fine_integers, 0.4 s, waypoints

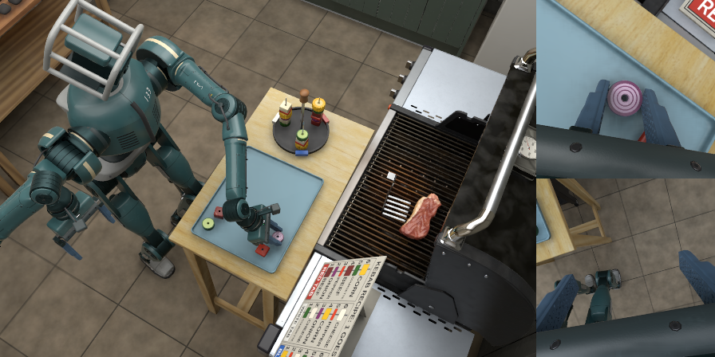R 303 -361 285, 29 -1 -96, 0 -100 1, 110. L 635 -9 26, 50 29 -82, 50 -87 0, 36. Base. Camera 943 -515 1453, -27 40 -87, 83 56 0
30330,-36130,28465,30982,48,4658,11000,63504,-878,2603,-27552,-7408,-8729,3582,0,0,0

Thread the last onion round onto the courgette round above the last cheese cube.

30345,-36139,28479,30984,48,4662,11000,62215,2208,6862,-26886,-8752,-8541,3001,4,-1,0
